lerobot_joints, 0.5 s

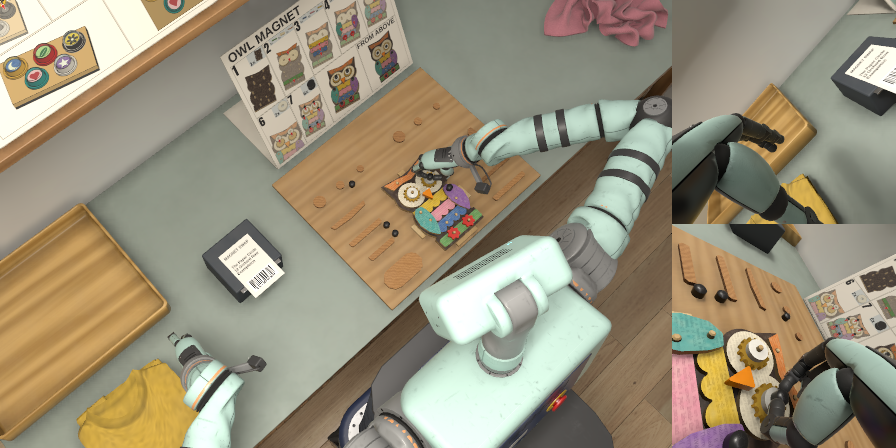R joints 45 96 -58 129 70 -33 35, 425 -280 36, 3 3 -100, 81 59 4, 4, tips 15 26 90, 15 48 92, 5 37 54. L joints -7 96 31 137 99 -83 76, 400 334 190, -1 0 -100, -100 0 1, 81, tips 13 10 103, 18 -89 104, 3 -90 105. Torso joints 192. Base. Camera 76 344 1431, 27 -27 -93, -67 -74 2
{"right_j1.pos": 45.3, "right_j2.pos": 95.9, "right_j3.pos": -57.8, "right_j4.pos": 129.1, "right_j5.pos": 70.4, "right_j6.pos": -33.1, "right_j7.pos": 34.7, "right_grip.pos": 4, "right_thumb_x.pos": 14.8, "right_thumb_y.pos": 26.3, "right_thumb_z.pos": 90.4, "right_index_x.pos": 15.4, "right_index_y.pos": 48.1, "right_index_z.pos": 91.6, "right_middle_x.pos": 5.4, "right_middle_y.pos": 36.9, "right_middle_z.pos": 54.4, "left_j1.pos": -7.4, "left_j2.pos": 96.1, "left_j3.pos": 30.7, "left_j4.pos": 136.9, "left_j5.pos": 99.3, "left_j6.pos": -82.7, "left_j7.pos": 75.9, "left_grip.pos": 100, "left_thumb_x.pos": 12.7, "left_thumb_y.pos": 10.3, "left_thumb_z.pos": 103.3, "left_index_x.pos": 17.8, "left_index_y.pos": -89.0, "left_index_z.pos": 104.3, "left_middle_x.pos": 3.4, "left_middle_y.pos": -89.5, "left_middle_z.pos": 105.3, "t1.pos": 192.2, "forward.pos": 0.0, "left.pos": 0.0, "turn_left.pos": 0.0}

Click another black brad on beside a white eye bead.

{"right_j1.pos": 44.1, "right_j2.pos": 94.6, "right_j3.pos": -58.1, "right_j4.pos": 128.1, "right_j5.pos": 68.5, "right_j6.pos": -32.5, "right_j7.pos": 34.9, "right_grip.pos": 0, "right_thumb_x.pos": 16.7, "right_thumb_y.pos": 45.7, "right_thumb_z.pos": 80.2, "right_index_x.pos": 19.2, "right_index_y.pos": 31.1, "right_index_z.pos": 79.5, "right_middle_x.pos": 5.4, "right_middle_y.pos": 37.9, "right_middle_z.pos": 53.6, "left_j1.pos": -7.2, "left_j2.pos": 96.6, "left_j3.pos": 30.3, "left_j4.pos": 136.7, "left_j5.pos": 99.2, "left_j6.pos": -82.2, "left_j7.pos": 75.9, "left_grip.pos": 100, "left_thumb_x.pos": 12.7, "left_thumb_y.pos": 10.3, "left_thumb_z.pos": 103.3, "left_index_x.pos": 17.8, "left_index_y.pos": -89.0, "left_index_z.pos": 104.3, "left_middle_x.pos": 3.4, "left_middle_y.pos": -89.5, "left_middle_z.pos": 105.3, "t1.pos": 191.9, "forward.pos": 0.0, "left.pos": 0.1, "turn_left.pos": 0.0}
